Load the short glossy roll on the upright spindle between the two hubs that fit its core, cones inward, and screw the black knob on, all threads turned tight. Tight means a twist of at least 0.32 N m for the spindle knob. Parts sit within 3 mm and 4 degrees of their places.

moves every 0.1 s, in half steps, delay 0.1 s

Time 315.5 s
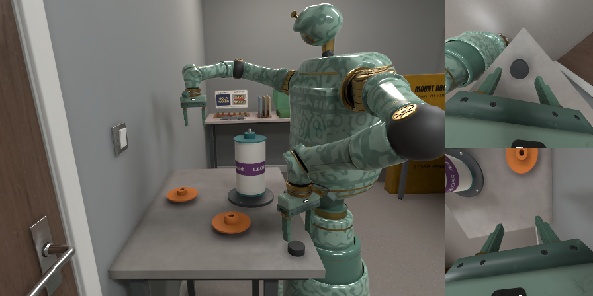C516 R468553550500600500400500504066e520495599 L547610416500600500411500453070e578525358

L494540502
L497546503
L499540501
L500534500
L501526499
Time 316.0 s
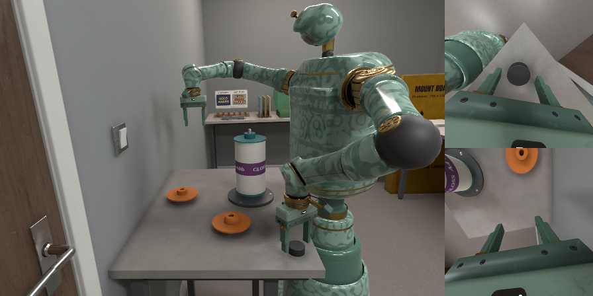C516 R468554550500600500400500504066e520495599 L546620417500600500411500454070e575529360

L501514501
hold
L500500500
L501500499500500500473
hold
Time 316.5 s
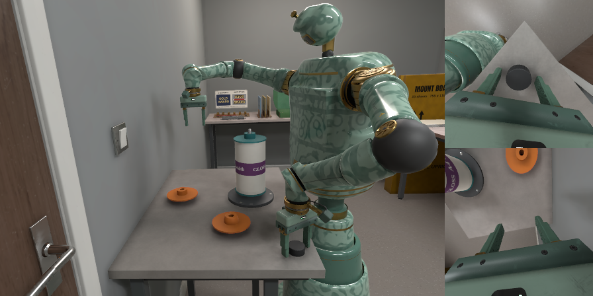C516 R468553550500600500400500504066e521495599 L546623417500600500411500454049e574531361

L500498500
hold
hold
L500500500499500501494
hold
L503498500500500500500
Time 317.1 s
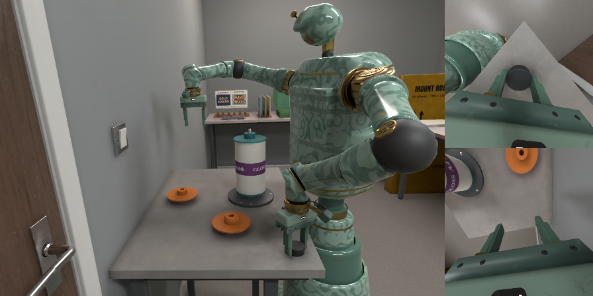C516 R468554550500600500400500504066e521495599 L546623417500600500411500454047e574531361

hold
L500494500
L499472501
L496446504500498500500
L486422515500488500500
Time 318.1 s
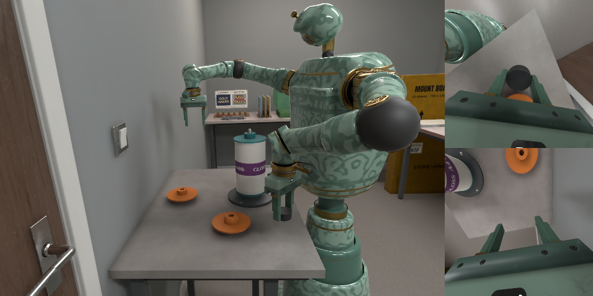C516 R468554550500600500400500504066e520495599 L535595428500600499431500427047e562519364

L447424555500452500500
L447424555500452500500
L446424556500452500500
L446424556501452501500
L446424556501452501500
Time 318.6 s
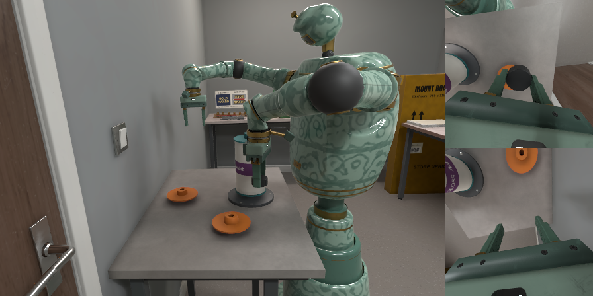C516 R468554550500600500400500504066e520495599 L522577441500600499465499406047e549507374

L447424555500452500500
L449424556500452500500
L448424559501452501500
L455428564501452501500
L466432573500452500500
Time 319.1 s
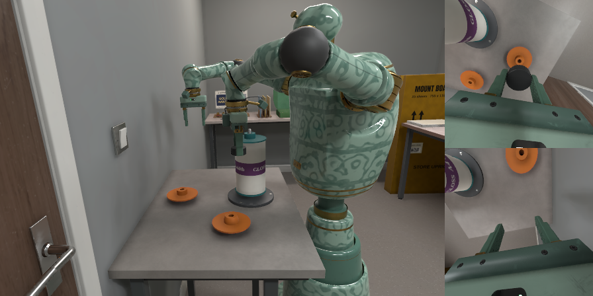C516 R468554550500600500400500504066e520495599 L507556458500600500513500401047e538487393

L485444586500452500500
L503456594500452503500
L524474596500452503500
L540488596501452501500
L550498595501452501500
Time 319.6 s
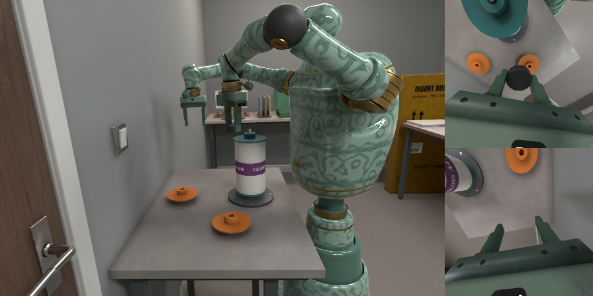C516 R468554550500600500400500504066e520495599 L509546482500600499554500416047e535473417

L554502591500452500500
L554506588501454499500
L552506582503458500500
L542504565503466500500
L530502546500476500500
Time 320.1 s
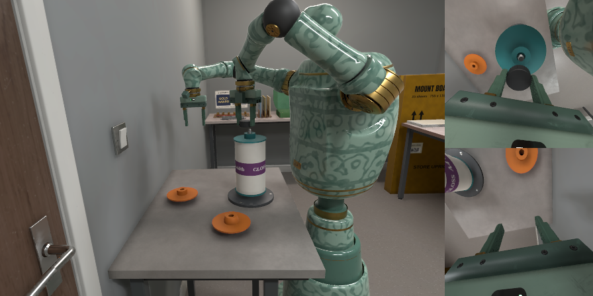C516 R468554550500600500400500504066e520495599 L522547504500600500583500444047e539466438

L516500524500488500500
hold
hold
L501500499
hold
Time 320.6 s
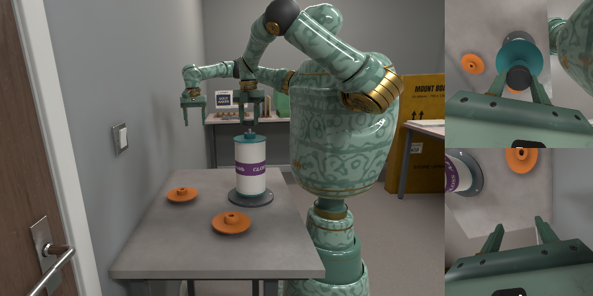C516 R468554550500600500400500504066e520495599 L524547507500600500585500448047e540465442

hold
hold
L503498500
hold
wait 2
L501510499
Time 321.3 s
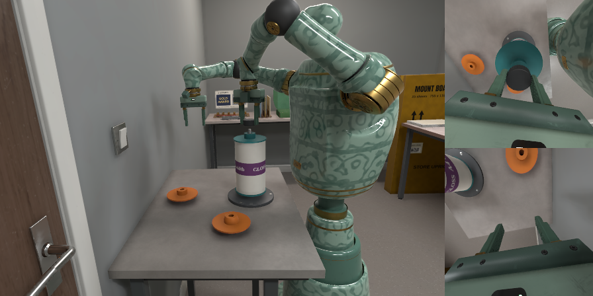C516 R468554550500600500400500504066e521495600 L524547507500600500585500448047e540465442

L501520499
L501522499
L500518500
L500516500
L501514499
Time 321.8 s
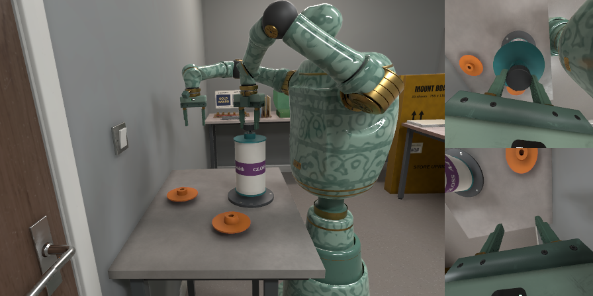C516 R468554550500600500400500504066e521495600 L524553507500600500585500448047e538467443

L501510499
hold
hold
L501504499500544500500
L501504499500590500500
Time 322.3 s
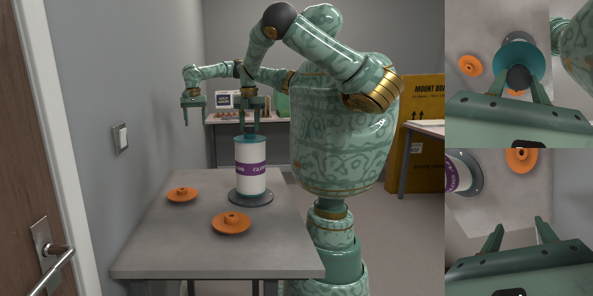C516 R468554550500600500400500504066e521495600 L524553507500600500584500446047e538467443

L501504499499610499500
L501504499499612499500
L501504499499612499500
L501504499499612499500
L501504499499612499500
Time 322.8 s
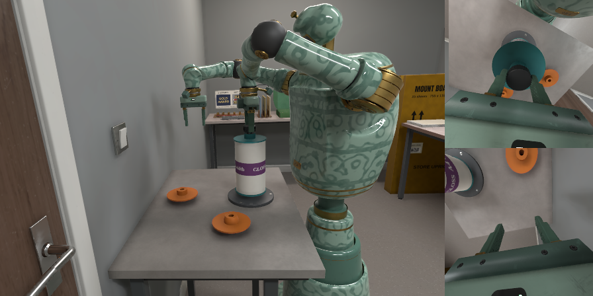C516 R468554550500600500400500504066e521495600 L524553508500600500492500400047e529481436

L501504499499614499500e475562490
L501504499499614499500
L501506499499612499500
L501506499499612499500
L501506499499612499500e487558501
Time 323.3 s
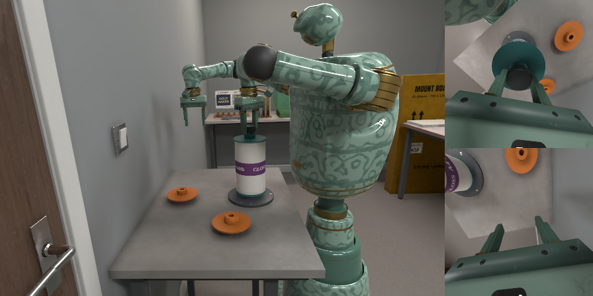C516 R468553550500600500400500504066e521495600 L524553508500600500411500454047e524496434

L501506499500612500500
L501506499500612500500e491560505
L501506499499614499500
L501506499499614499500e495560507
L501506499500612500500
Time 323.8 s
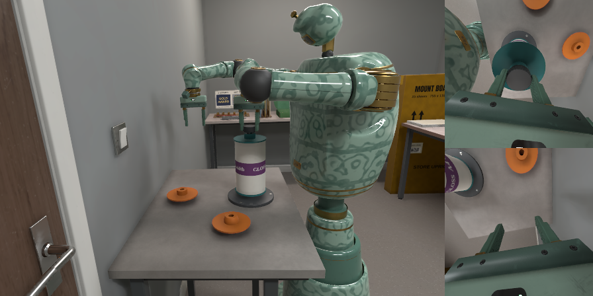C516 R468554550500600500400500504066e520495599 L524553508500600500409500542047e522507435

L501506499499612499500
L501506499499612499500
L501506499499614499500e502536509
L501506499499614499500e501518504
L501506499499612499500e500506500
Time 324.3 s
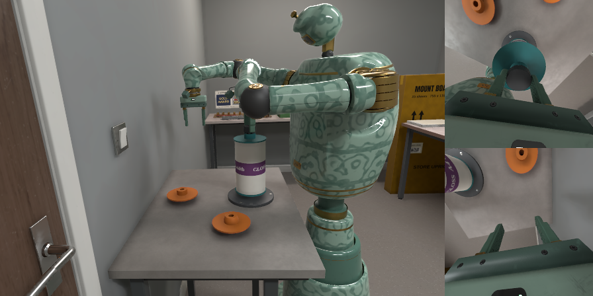C516 R468553550500600500400500504066e521495600 L524553508500600500498500600047e522519437

L501506499499612499500e500506500
L501506499499612499500e500508497
Re500492497 L501506499499612499500e500506500
L501506499499612499500e500504500
L501506499499614499500e500504497
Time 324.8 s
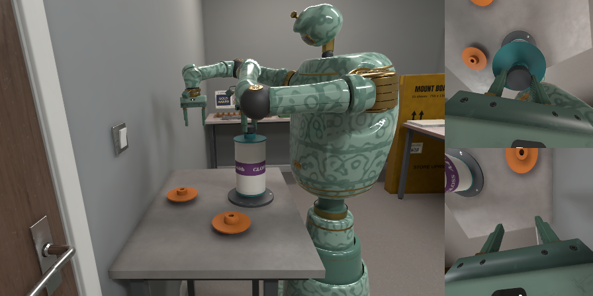C516 R468554550500600500400500504066e521494599 L524553508500600501577500563047e522519437

L501506499499612499500e500500497
L501506499499612499500e500500497
L501506499499612499500e501508501
L501506499499612499500
L501506499499612499500
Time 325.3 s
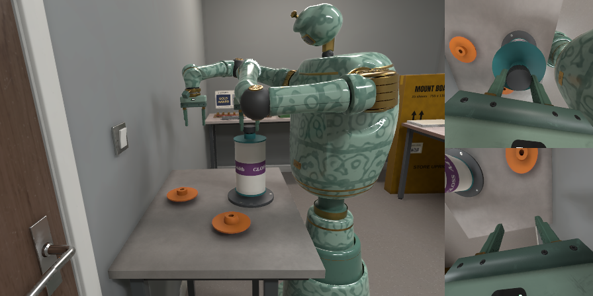C516 R468554550500600500400500504066e521493599 L524553508500600501591501459047e522521438

L501506499499614499500
L501506499499606499500
L501506499499568499500
L501506499499528499500
hold
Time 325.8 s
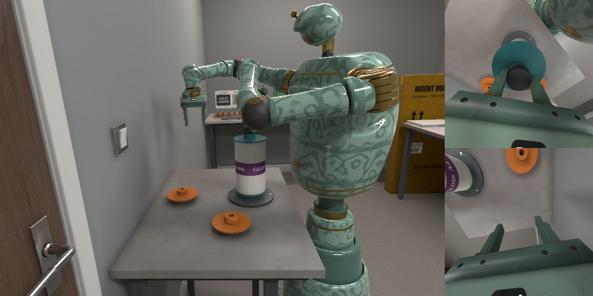C516 R468553550500600500400500504066e521493599 L524553508500600501542501409047e523528440

hold
L501506499499500499511
hold
hold
hold
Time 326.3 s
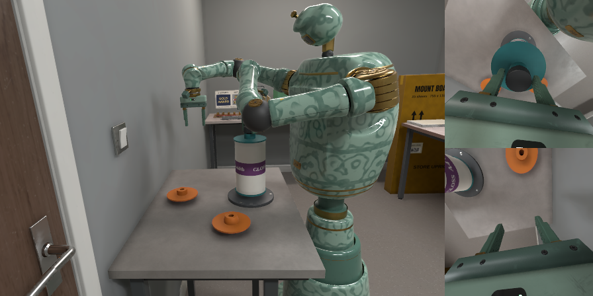C516 R468554550500600500400500504066e521494599 L524554507500600500542500409058e523528440

L501498499499492501500
L501498499499456501500
L501498499500416500500e495476491
L500498500500394500500
L500498500500390500500
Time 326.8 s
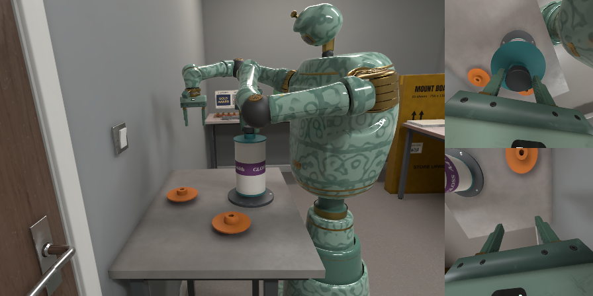C516 R468554550500600500400500504066e521494599 L524554507500600500575500433058e523525439

L500498500500390500500
L501500499500390503500e497458487
L501500499500390503500
L501498499500390500500
L500496500500390500500
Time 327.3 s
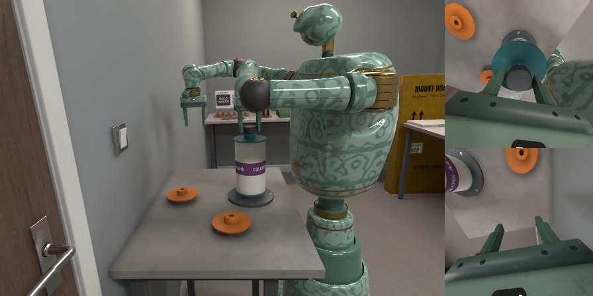C516 R468554550500600500400500504066e521494599 L524554507500600500593500537058e522511435

L500498500500390500500
L500498500501392501500e505456493
L501498499501392501500
L503498500500390500500
L503498500500390500500
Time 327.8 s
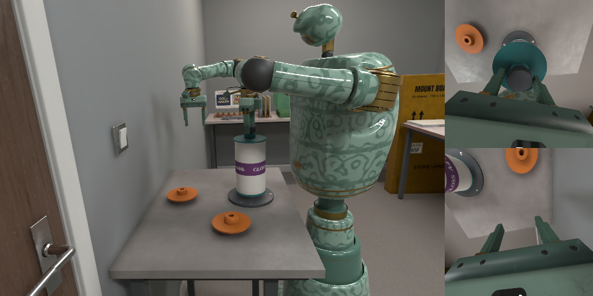C516 R468554550500600500400500504066e521494599 L524554507500600500529500596058e523500434

L501498501500390500500
L500498500500390500500
L500498500500390500500
L501498499500392500500
L501498499500392500500
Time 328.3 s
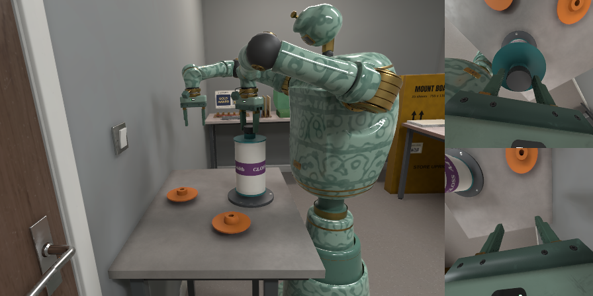C516 R468554550500600500400500504066e521494599 L524554507500600500434500575058e527486435

L503498500500390500500
L501498501500390500500
L500498500500390500500
L500498500500390500500
L501498499500390500500e514480509
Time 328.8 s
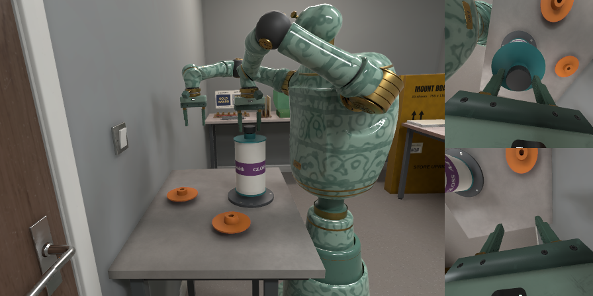C516 R468554550500600500400500504066e521494599 L524554507500600500403500475058e535471441

L503498500500390500500e501498501
L501498499500392500500e497502497
L500500500500392500500e500500500
L500500500500390500500e499502499
L501500499500390500500e499502499
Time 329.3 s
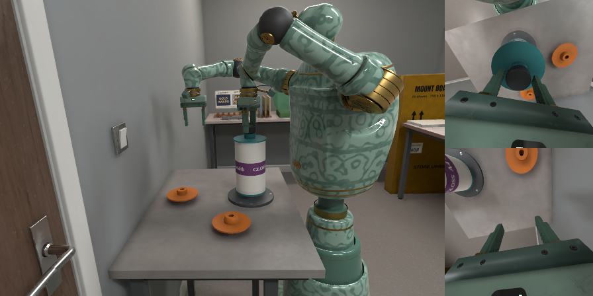C516 R468554550500600500400500504066e521494599 L524554507500600500459500409058e536470441

L501498499500390500500e500500500
L503498500500390500500e500500500
L501500501500390500500e508490506
L501500501500390500500
L500498500500396500500
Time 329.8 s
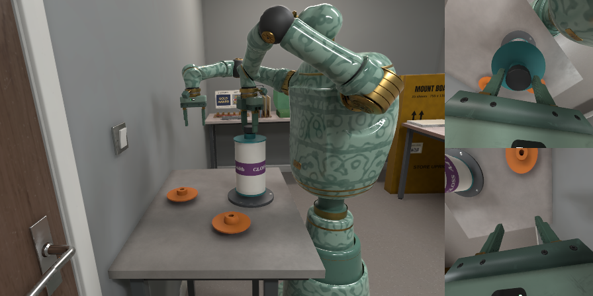C516 R468554550500600500400500504066e521494599 L524554507500600500563499422058e538468443

L500498500501434501500
hold
L501498499500498500500
L501498499500500500486
L500498500500500500500
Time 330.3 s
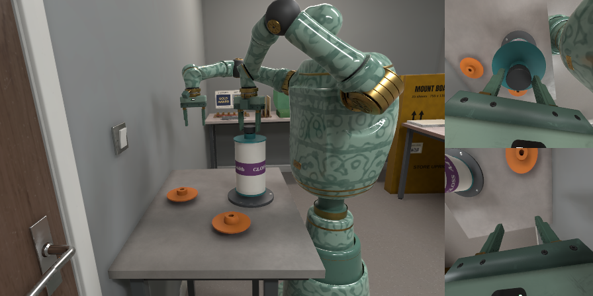C516 R468554550500600500400500504066e521494599 L524554507500600500583500444052e541464445

hold
L501500499
L501500499500508500500
L501500499500546500496
L501500499500586500500
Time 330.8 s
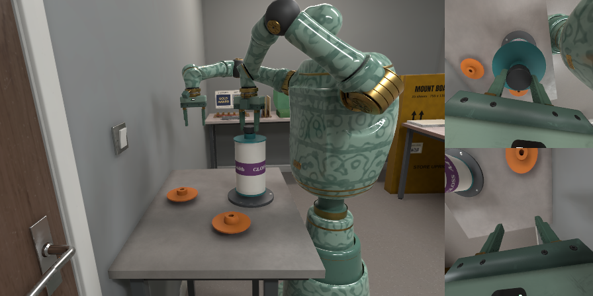C516 R468554550500600500400500504066e521494599 L524554507500600500580500440047e541464445

L501500499500606500500
L501502499500610500500
L501502499500612500500
L501502499500612500500
L503502497500612500500
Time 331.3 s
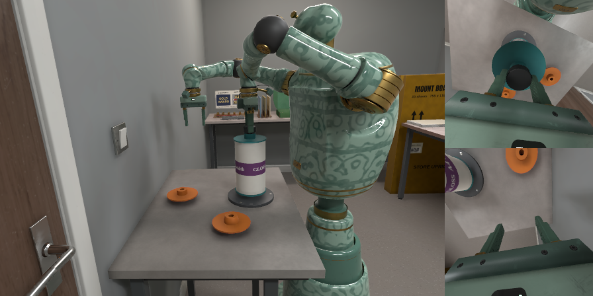C516 R468554550500600500400500504066e521494599 L524554507500600500496500400047e532476438

L503502497500612500500
L503502497500610500500
L503504497500610500500
L503504497499612499500
L502504496499612499500
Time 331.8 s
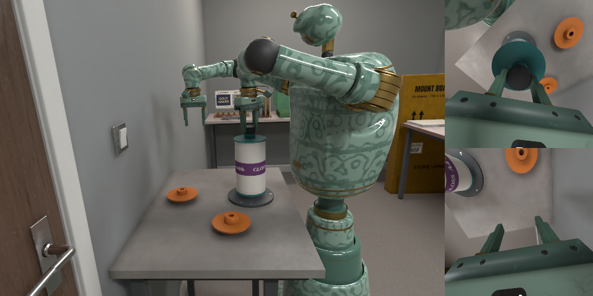C516 R468554550500600500400500504066e521494599 L524554508500600500408500460047e525492435

L502504496500612500500e486558499
L502504496500612500500
L502504496499612499500e490560501
L502504496499610499500
L502504496499610499500
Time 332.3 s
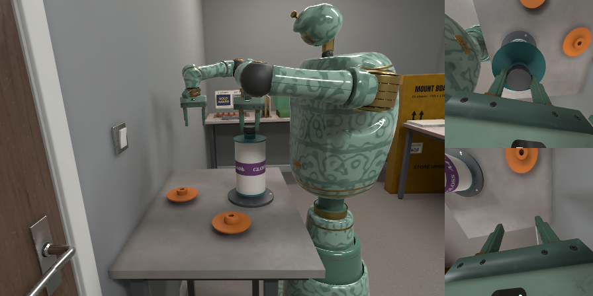C516 R468554550500600500400500504066e521494599 L524554508500600500417499556047e522506435

L502504496499612499500e497556505
L500504497499612499500
L500504497499610499500
L500504497499612499500
L500504497499612499500e502524506
